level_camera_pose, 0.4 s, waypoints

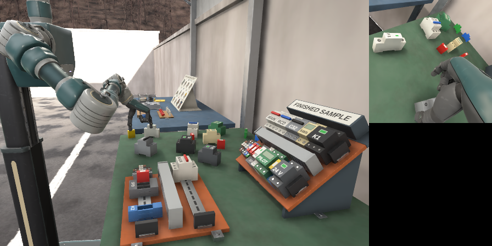R -196 288 979, 0 100 -1, 89 0 46, 55, tips 15 -1 124, 15 94 125, 6 44 74, -10 41 65, -21 39 60. Base. Camera 390, 0 27 96, 100 0 0
R451572495500600499589500546055t500500500i500500500m500500500r500500500l500500500 B500500500

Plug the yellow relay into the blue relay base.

R431574531500600499584500555055i500501500
